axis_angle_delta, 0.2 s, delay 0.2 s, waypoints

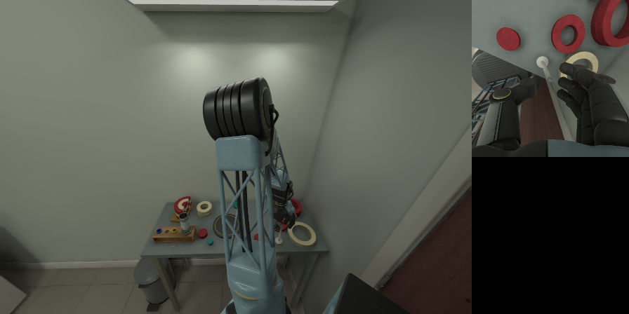R 228 -430 1013, -6 -20 -98, -24 -95 21, 29, tips 0 -28 176, 30 25 178, 0 25 178, -30 26 179. Camera 4 139 1722, 62 -62 -48, -71 -71 0

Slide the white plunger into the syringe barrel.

position: 0.0 0.0 -2.0; rotation: 0.63 -0.43 -0.64 0.6; gripper: 1.7; thumb: 0.0 0.6 0.0; index: 0.0 -0.6 0.0; middle: 0.0 -0.7 0.0; ring: 0.0 -0.7 0.0
